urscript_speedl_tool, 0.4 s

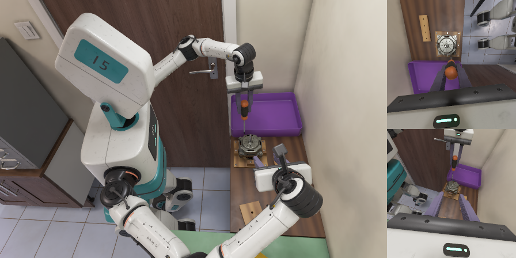R 126 646 409, -7 63 77, 100 0 8, 50. L 100 727 709, 1 100 0, -100 1 -5, 31. Base. Camera 970, -11 75 65, 99 15 0

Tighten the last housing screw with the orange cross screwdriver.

speedl(in_tool([0.000, 0.000, 0.000, 0.00, 0.00, 0.00]), a=5) # right
rq_move(156) # right
speedl(in_tool([0.023, 0.043, 0.008, -0.01, 0.00, -1.46]), a=5) # left
rq_move(255) # left
set_base([0.000, 0.000, 0.000])
